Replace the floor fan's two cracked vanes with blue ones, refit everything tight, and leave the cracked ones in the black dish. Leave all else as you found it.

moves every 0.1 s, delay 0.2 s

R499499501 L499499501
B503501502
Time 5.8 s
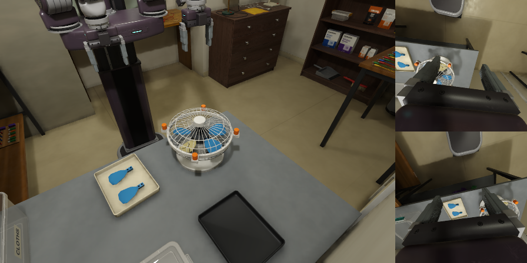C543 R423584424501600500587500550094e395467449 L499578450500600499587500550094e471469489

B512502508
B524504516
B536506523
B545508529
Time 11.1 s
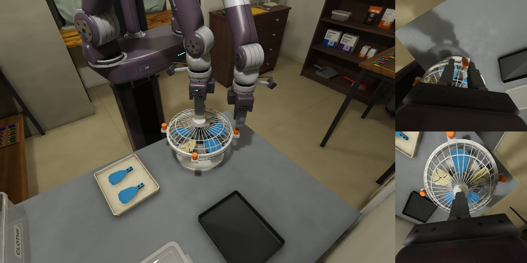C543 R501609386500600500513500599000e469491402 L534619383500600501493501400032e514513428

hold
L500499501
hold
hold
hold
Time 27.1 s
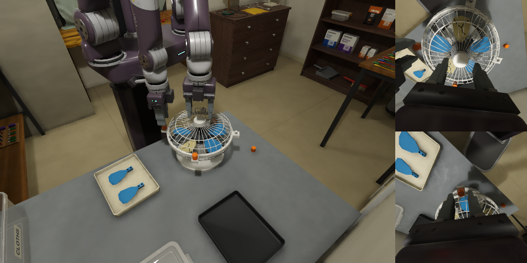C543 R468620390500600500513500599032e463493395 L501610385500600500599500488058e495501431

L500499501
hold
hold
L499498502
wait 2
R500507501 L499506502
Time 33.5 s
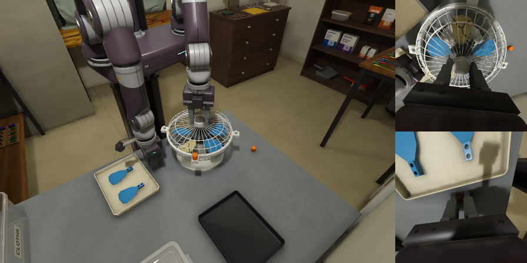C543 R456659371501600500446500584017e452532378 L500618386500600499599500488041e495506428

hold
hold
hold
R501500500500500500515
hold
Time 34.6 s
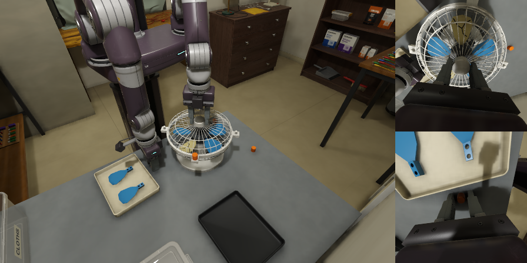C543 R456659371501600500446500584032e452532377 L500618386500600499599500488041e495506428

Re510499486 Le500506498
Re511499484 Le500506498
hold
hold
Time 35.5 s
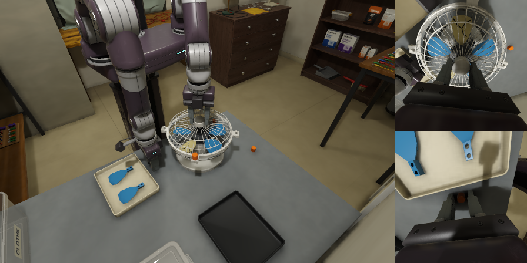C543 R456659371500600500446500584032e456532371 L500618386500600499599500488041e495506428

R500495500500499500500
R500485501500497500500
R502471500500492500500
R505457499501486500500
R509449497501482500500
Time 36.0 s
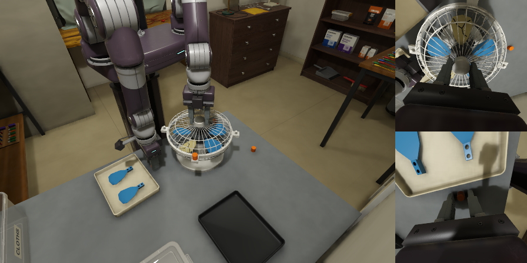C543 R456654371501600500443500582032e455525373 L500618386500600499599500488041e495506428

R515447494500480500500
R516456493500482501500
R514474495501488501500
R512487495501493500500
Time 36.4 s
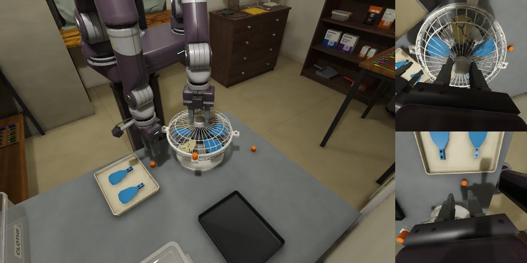C543 R461632369501600500423501564032e457503376 L500618386500600500599500488041e495506428

R510490495500494500500
R511490497501494500500
R512489498501494499500
R512489497501494499500
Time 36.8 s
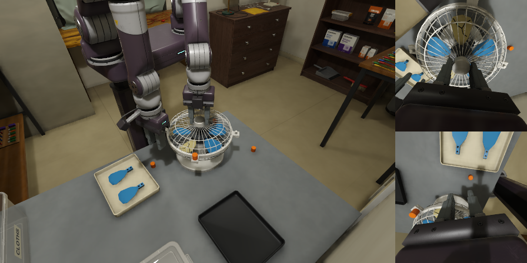C543 R466625366500600500416500554032e460498376 L500618386500600499599500488041e495506428

R521488492500491500500
R537487485500485500500
R548490481500481500500
R551497480500480500500
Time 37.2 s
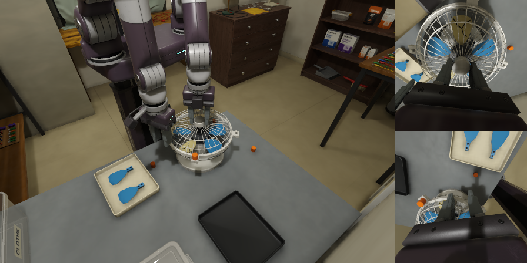C543 R474620363500600500409500542032e462496379 L500618386500600500599500488041e495506428

R544502483500484500500
R531504487500489499500
R518504493500494499500
R507502498
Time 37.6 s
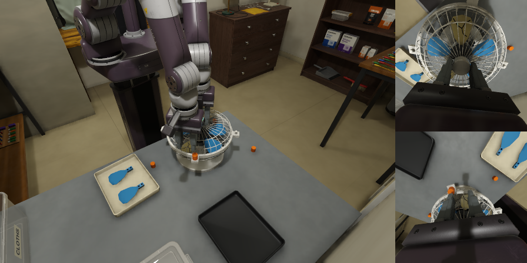C543 R494619355499600501401499517032e469502379 L500618386500600499599500488041e495506428

R501500500
hold
hold
hold
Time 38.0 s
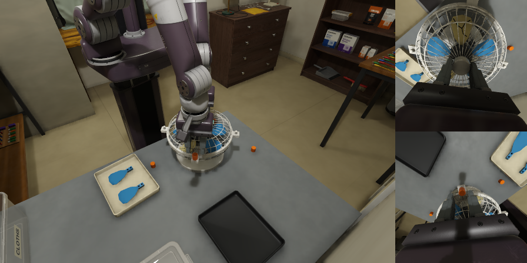C543 R497620353500600501401500514032e470503379 L500618386500600499599500488041e495506428

hold
R500500500500499500500
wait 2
R499507501
R498514501
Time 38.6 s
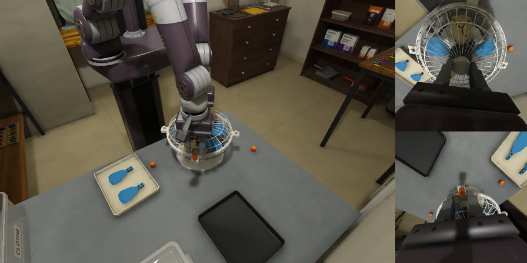C543 R497620353500600501401500513032e470504379 L500618386500600500599500488041e495506428

R499515500
R500513500
R500509500
R500506500
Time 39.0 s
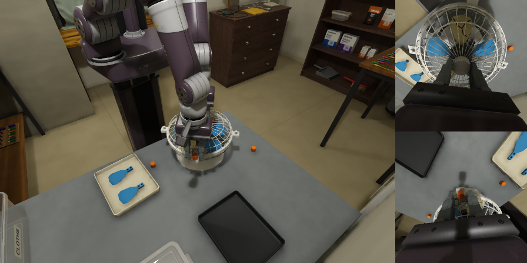C543 R496626353500600501401500513032e472508377 L500618386500600499599500488041e495506428

hold
hold
R500499501500500500468
hold
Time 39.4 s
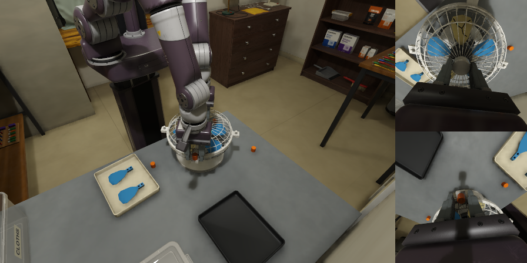C543 R496628353500600501401500513032e472509376 L500618386500600499599500488041e495506428

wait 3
R500499500
R500497500
R500495500
R500493500
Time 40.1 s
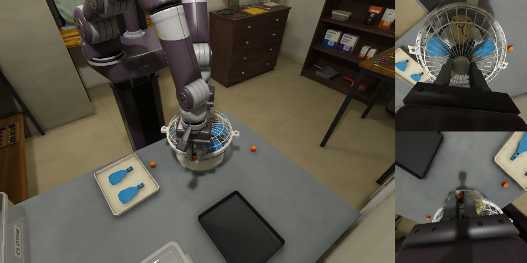C543 R496628353500600501401500513017e472509377 L500618386500600500599500488041e495506428

R500491500
R500488500
R500491501
R500492501
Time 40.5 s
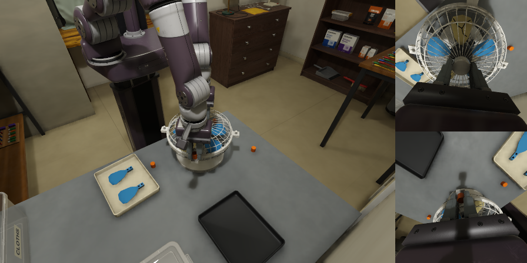C543 R496625353500600501401500513017e471507377 L500618386500600500599500488041e495506428

hold
R501498500
hold
hold
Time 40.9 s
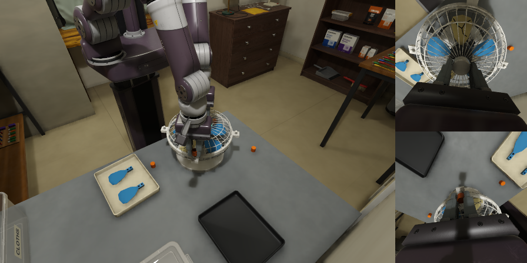C543 R496623353500600501401500513017e471505378 L500618386500600500599500488041e495506428

R497497497500502500500 L500504502
R494496493500505500500 L500500502
R489506486500509500500 L500499502
R484519481499513500500
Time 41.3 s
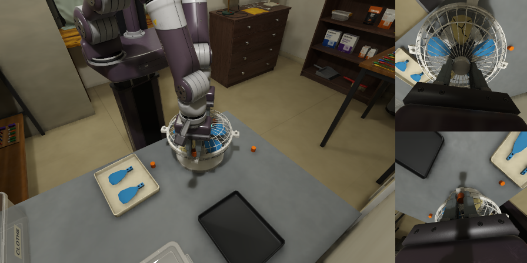C543 R495623352500600501401500517017e470505377 L500618386500600500599500488041e495506429

R480531477499515500500
R480538477499516500500
R484545481499517500500
R490548487499516500500
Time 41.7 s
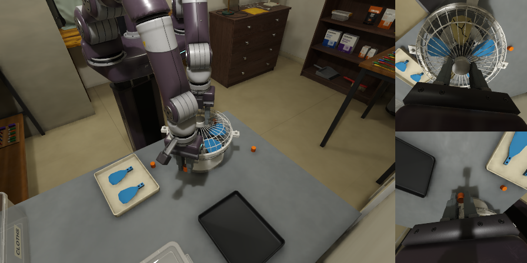C543 R487635342500600501407500538017e467515368 L500618386500600500599500488041e495506429

R494546494499513500500
R497539498498510500500
R499528500
R500516501499502500500
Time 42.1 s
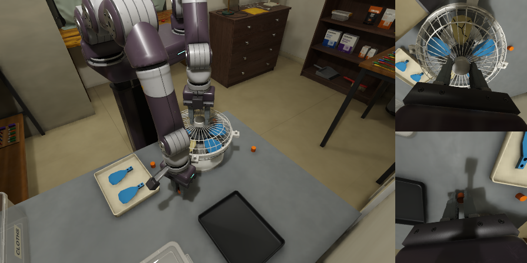C543 R483655338500600501417500556017e467533361 L500618386500600500599500488041e495506429

R500507502
hold
hold
R500499501
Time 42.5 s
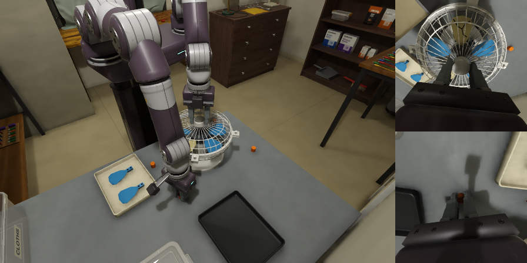C543 R483659338500600500418500557017e468537361 L500618386500600500599500488041e495506429

hold
hold
hold
R500499501500500500515 L500491501
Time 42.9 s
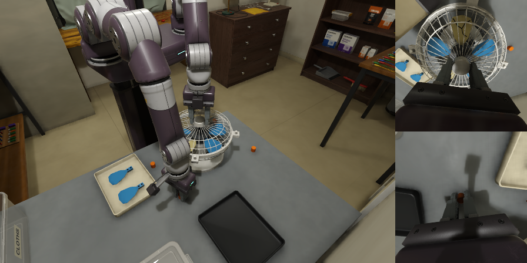C543 R483659338500600500418500557017e468537361 L500618386500600500599500488041e495506429

L500481502
L502469504
L506462507
L516470519
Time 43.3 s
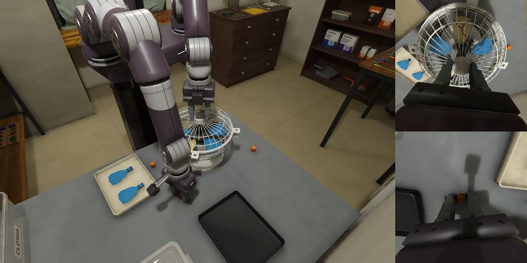C543 R483659338500600500418500557032e468537361 L501610386500600500599500488041e495501432

R500498502499501500500 L527485531
R501491502500507500500 L535499538
R501482502500515500514 L540508542
R500470503500530500500 L541511544
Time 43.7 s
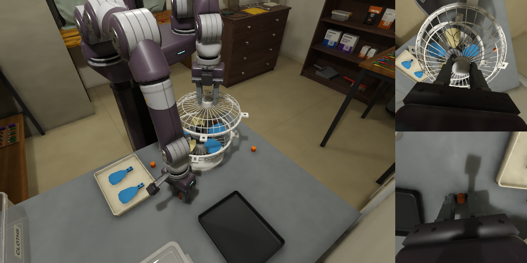C543 R484658338500600500421500561032e468535361 L512603397500600499599500488041e501492441

R500458504500544500500 L540512545
R500452506500550500500 L540512545
R501450508500553501500 L541512545
R503450511500553501500 L541511544
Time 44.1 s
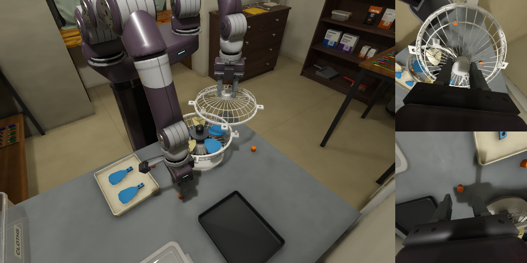C543 R484641339501600500469501595046e466520365 L530608415499600500599500488041e512492448

R504450514500553501500 L540513544
R504451517501553500500 L536520540500499500500
R505453520501553500500 L530527534
R507456525501554501500 L518528522
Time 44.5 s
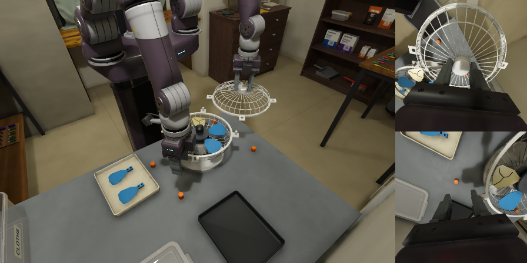C543 R486619344501600499547501588046e463502374 L548615433499600499599501488041e526496455

R508459529500554501500 L508523510
R509463534500553500500 L501513503
R510468538501553500500 L499503501
R511475542501553500500
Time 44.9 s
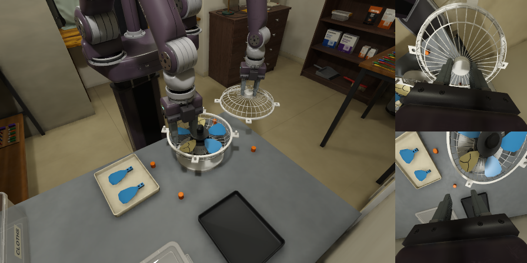C543 R490601357500600499597500525046e460488388 L554625439499600500599501489041e533503455

R513482544500553500500
R513496542500553500500
R512510538501554500500
R509526530501554500500
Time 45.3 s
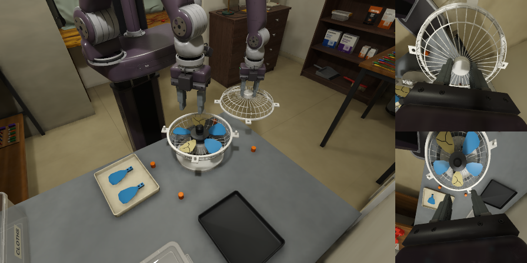C543 R497594375499600499585500447046e460482400 L554625439500600500599500488041e533503455

R506539522500553500500
R504544514500552499500
R501542508500549499500
R499532504500536499500
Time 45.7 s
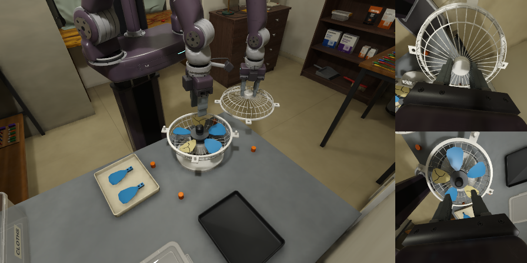C543 R500609385499600500519500402046e470491400 L554625439500600500599500488041e533503455

R499522502500522499500
R499511501499511499500
hold
R499499500500500500500
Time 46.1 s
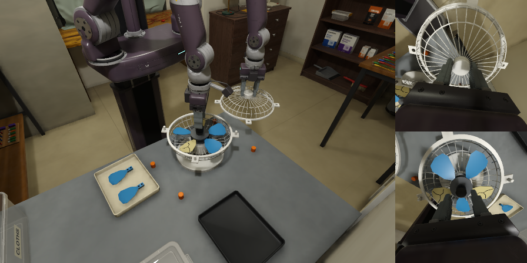C543 R501620386500600500481500402046e476498398 L554625439500600500599500488041e533503455

R499499500
hold
hold
hold
hold
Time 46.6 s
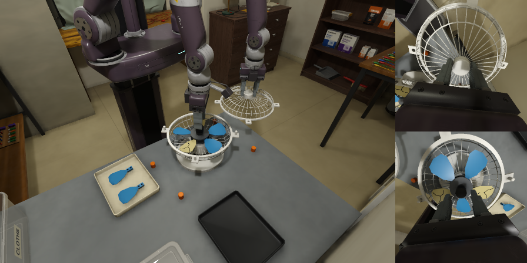C543 R501620386500600500481500402046e476498398 L554625439500600500599500488041e533503455

R498499500 L498499499
hold
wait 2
R498507501
R498516501
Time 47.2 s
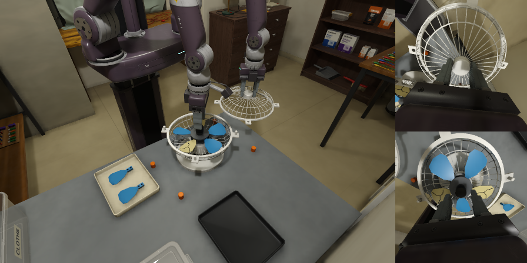C543 R500620386500600500481500402046e476498398 L553625439500600500599500488041e533503455

R499516500
R500512500
R499509500
R498506501
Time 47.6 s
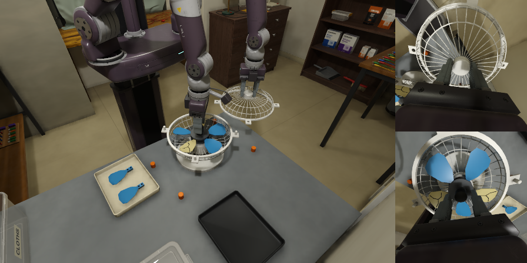C543 R500627386499600500481500402046e479503397 L553625439500600500599500488041e533503455

hold
R499499500
hold
R499499500500500500460
R499499500500500500460
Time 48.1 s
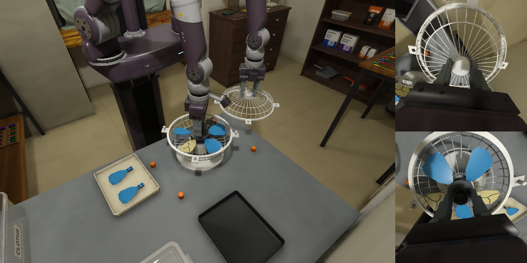C543 R500628386500600500481500402046e480504396 L553625439500600500599500488041e533503455

R499499500500500500460
hold
R499499500500497499500
R499499500500493499500
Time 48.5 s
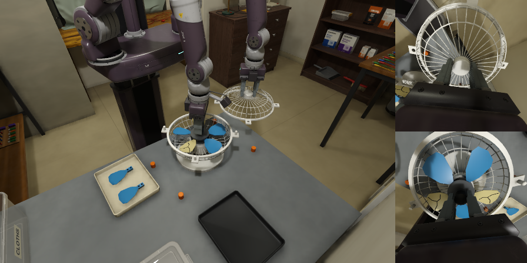C543 R500628386499600500481500402029e480504396 L553625439500600500599500488041e533503455

R499499500500486500500
R499499500500478500500
R499499500500468500500
R499499500500458500500
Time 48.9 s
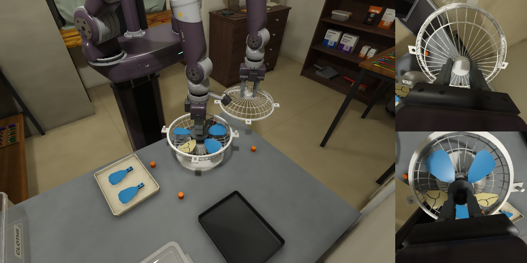C543 R500628386500600500501500400029e480504396 L553625439500600500599500488041e533503455

R499499500501452500500
R499499501501449500500
R499499501501449500500
R499499501501450500500
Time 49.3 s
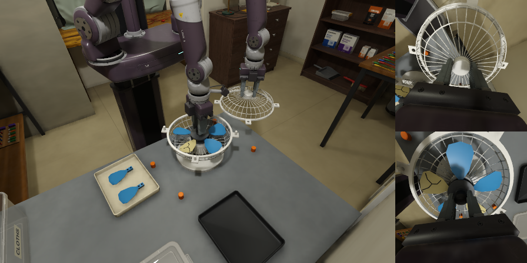C543 R500628385500600499566500425029e480504396 L553625439500600500599500488041e533503455

R499499501501450500500
R498499501501449500500
R498499501501449500500
R498499502501450501500
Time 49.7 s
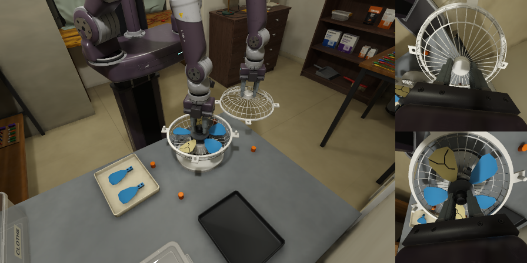C543 R500628385500600499600500493029e480504397 L553625439500600500599500488041e533503455

R498499502501450501500
R497499501501449501500
R497499501501449501500
R497499501501449501500
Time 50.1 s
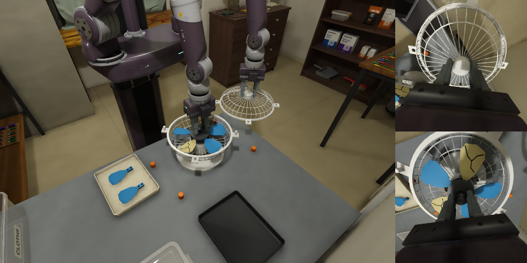C543 R501628385501600499576500565029e480504397 L553625439500600500599500488041e533503455

R497499501501450500500
R497499501501449500500
R497499501501449500500
R497499500501449500500
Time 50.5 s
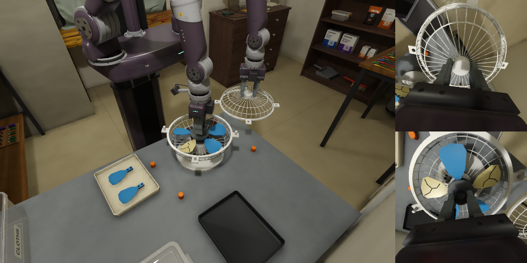C543 R501628386501600500508500600029e480504397 L554625439500600500599500488041e533503455

R497499500501450500500
R497499500501450501500
R497499500500449501500
R497499499501450500500
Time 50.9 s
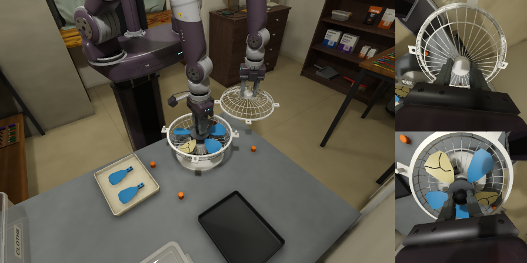C543 R501628386501600500435501576029e479504397 L554625439500600500599500488041e533503455

R497499499501450500500
R497499499500449501500
R497499499500449500500
R498499499500450500500
